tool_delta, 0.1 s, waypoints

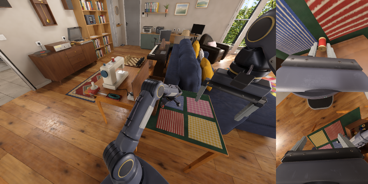R 274 248 212, 0 100 0, -72 0 69, 110. L 236 650 584, -20 94 27, -81 0 -59, 31. Base. Head 44 40. Camera 685, 0 65 76, 100 0 0

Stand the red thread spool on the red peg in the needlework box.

R500500500500500500500 L500501500500500500490
